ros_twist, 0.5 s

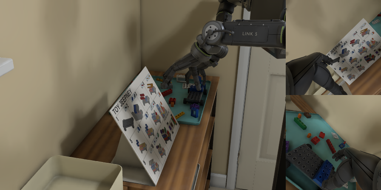R 270 -374 858, -1 -3 -100, 93 -37 0, 66, tips 13 2 104, 20 81 106, 5 80 104, -9 36 47, -18 35 43. L 482 259 1119, 0 0 -100, -91 42 0, 81, tips 13 10 103, 18 -89 104, 3 -90 105, -11 -90 102, -24 -88 86. Base. Camera 721 1302 1570, -10 -91 -41, -99 11 -1

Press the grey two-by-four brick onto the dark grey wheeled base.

right_twist: {linear: {x: 0.151, y: -0.151, z: 0.035}, angular: {x: 0.04, y: -0.02, z: 0.44}}
right_gripper: {position: 0.075}
right_thumb: {thumb_x: 0.000, thumb_y: -0.006, thumb_z: 0.003}
right_index: {index_x: 0.000, index_y: -0.001, index_z: 0.000}
right_middle: {middle_x: 0.000, middle_y: 0.000, middle_z: 0.003}
right_ring: {ring_x: 0.000, ring_y: -0.001, ring_z: 0.013}
right_little: {little_x: -0.001, little_y: -0.003, little_z: 0.011}
left_twist: {linear: {x: 0.001, y: 0.000, z: 0.000}, angular: {x: 0.00, y: 0.00, z: 0.00}}
left_gripper: {position: 0.081}
left_thumb: {thumb_x: 0.000, thumb_y: 0.000, thumb_z: 0.000}
left_index: {index_x: 0.000, index_y: 0.000, index_z: 0.000}
left_middle: {middle_x: 0.000, middle_y: 0.000, middle_z: 0.000}
left_ring: {ring_x: 0.000, ring_y: 0.000, ring_z: 0.000}
left_little: {little_x: 0.000, little_y: 0.000, little_z: 0.000}
cmd_vel: {linear: {x: 0.000, y: 0.000}, angular: {z: 0.000}}
